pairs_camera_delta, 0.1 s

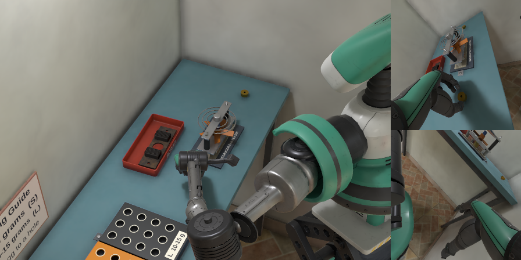R 465 98 1944, 0 71 70, -99 -12 12, 96, tips 15 -12 123, 21 106 124, 4 106 125, -12 107 122, -28 104 102. L 0 141 1693, -1 71 70, 8 70 -71, 29, tips 15 -25 124, 24 -69 125, 7 -69 126, -10 -40 66, -22 -39 59. Base. Camera 2123, 0 -71 -70

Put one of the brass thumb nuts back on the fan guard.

R: position x=+0 y=+0 z=+0 thumb thumb_x=+0 thumb_y=+0 thumb_z=+0 middle middle_x=+0 middle_y=+0 middle_z=+0 ring ring_x=+0 ring_y=+0 ring_z=+0 little little_x=+0 little_y=+0 little_z=+0 | L: position x=+0 y=+0 z=+1 rotation rx=+0.0 ry=-0.1 rz=+0.0 grip=-1 thumb thumb_x=+0 thumb_y=+0 thumb_z=+0 index index_x=+0 index_y=+0 index_z=+0 middle middle_x=+0 middle_y=+0 middle_z=+0 little little_x=+0 little_y=+0 little_z=+0 | base forward=+0 left=+0 turn_left=+0.0
